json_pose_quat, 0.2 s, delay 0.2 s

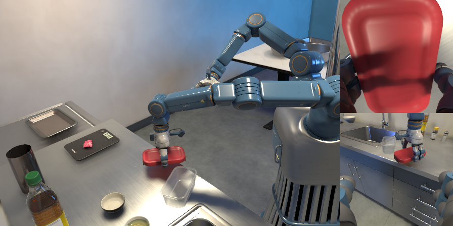R 498 -62 169, 30 92 -27, 95 -31 0, 110, tips 0 -67 116, 15 66 117, -15 66 117. L 669 221 57, 5 2 -100, -21 98 1, 92, tips 0 57 116, 15 -57 118, -15 -57 117. Camera 477 1164 751, 14 -87 -47, -99 -10 -10
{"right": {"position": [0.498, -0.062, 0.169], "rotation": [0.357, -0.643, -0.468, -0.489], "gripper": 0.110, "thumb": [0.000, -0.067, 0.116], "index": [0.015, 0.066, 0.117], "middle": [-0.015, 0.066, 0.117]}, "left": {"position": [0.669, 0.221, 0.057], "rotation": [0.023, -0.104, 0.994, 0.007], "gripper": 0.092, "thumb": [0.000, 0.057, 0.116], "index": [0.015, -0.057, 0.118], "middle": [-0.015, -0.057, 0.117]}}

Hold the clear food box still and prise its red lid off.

{"right": {"position": [0.498, -0.064, 0.170], "index": [0.015, 0.065, 0.117]}, "left": {"position": [0.669, 0.222, 0.025], "gripper": 0.077, "thumb": [0.000, 0.039, 0.117], "index": [0.015, -0.041, 0.118], "middle": [-0.015, -0.041, 0.118]}}
